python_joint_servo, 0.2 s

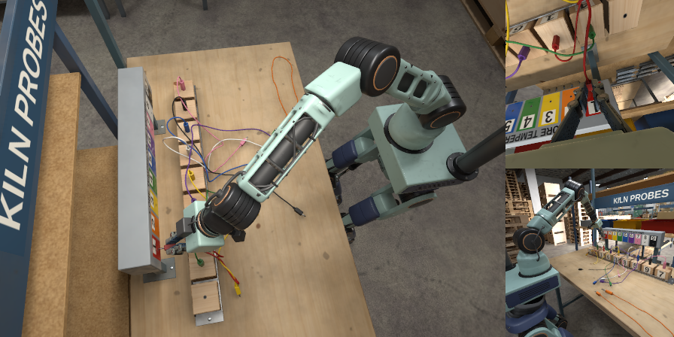R joints -3 49 34 72 -57 44 -124, 746 227 218, 56 0 -83, 1 100 0, 12. Torso joints 384. Base. Camera 614 405 1008, -11 -40 -91, -98 17 4
arm.servo_j([-0.050, 0.848, 0.598, 1.251, -0.995, 0.770, -2.163])
arm.gripper.move(0.012)
torso.move(0.384)
base.move(0.000, 0.000, 0.000)

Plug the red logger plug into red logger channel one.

arm.servo_j([-0.054, 0.864, 0.599, 1.221, -0.994, 0.776, -2.178])
arm.gripper.move(0.000)
